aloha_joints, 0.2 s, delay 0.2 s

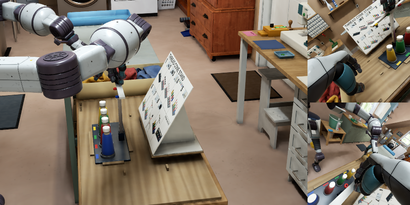R joints 123 34 -91 92 128 -74 -63, 676 -1 292, 1 1 -100, -46 89 0, 19, tips 21 37 154, 33 74 155, 10 78 155. L joints 118 85 -97 134 61 -57 46, 571 329 186, 0 -1 -100, -98 21 -1, 36, tips 22 -30 154, 34 -86 155, 9 -86 155. Torso joints 442. Base. Camera 563 -1747 971, 13 90 -41, 99 -15 -2
[2.064, 1.487, -1.695, 2.344, 1.059, -0.996, 0.796, 0.30, 0.022, -0.030, 0.154, 0.034, -0.086, 0.155, 0.009, -0.086, 0.155, 2.155, 0.599, -1.588, 1.614, 2.234, -1.285, -1.106, 0.16, 0.021, 0.037, 0.154, 0.033, 0.074, 0.155, 0.010, 0.078, 0.155, 0.442, 0.000, 0.000, 0.000]

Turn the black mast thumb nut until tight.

[2.064, 1.488, -1.695, 2.344, 1.059, -0.996, 0.796, 0.31, 0.022, -0.030, 0.154, 0.033, -0.087, 0.155, 0.009, -0.086, 0.155, 2.155, 0.597, -1.590, 1.612, 2.236, -1.291, -1.102, 0.02, 0.022, 0.048, 0.151, 0.033, 0.071, 0.153, 0.009, 0.074, 0.153, 0.442, 0.000, 0.000, 0.000]
